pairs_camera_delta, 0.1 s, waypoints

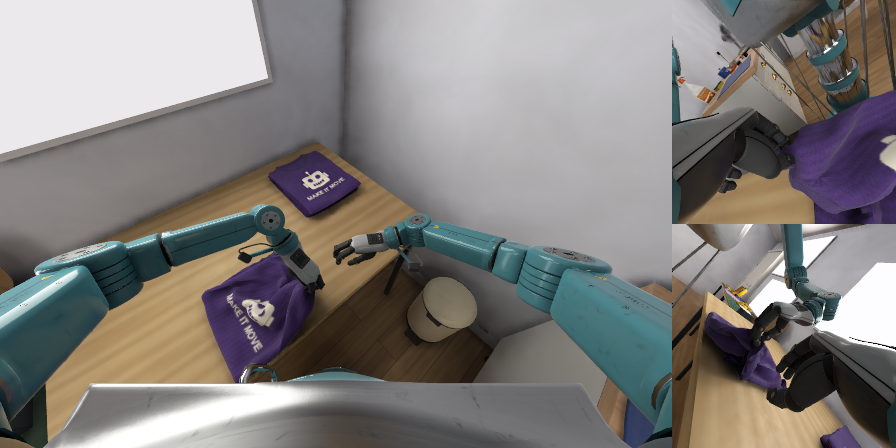R 27 108 652, -54 55 63, -84 -28 -48, 26, tips 15 26 124, 21 68 125, 4 67 125. L -77 166 610, 0 62 79, -82 -44 35, 0, tips 14 -43 122, 22 -57 125, 4 -56 124. Base. Head 0 52. Camera 689, 0 -62 -79

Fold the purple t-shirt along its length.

R: position x=+8 y=+6 z=+8 rotation rx=+0.0 ry=-0.8 rz=+0.6 grip=-1 thumb thumb_x=+0 thumb_y=+0 thumb_z=+0 index index_x=+0 index_y=+0 index_z=+0 middle middle_x=+0 middle_y=+0 middle_z=+0 | L: position x=+6 y=+13 z=+38 rotation rx=+0.4 ry=+1.5 rz=+2.1 thumb thumb_x=+6 thumb_y=-33 thumb_z=-19 index index_x=-3 index_y=+24 index_z=-13 middle middle_x=+1 middle_y=+11 middle_z=-5 | base forward=+0 left=+0 turn_left=+0.0 | head pan=+0.2 tilt=+0.2
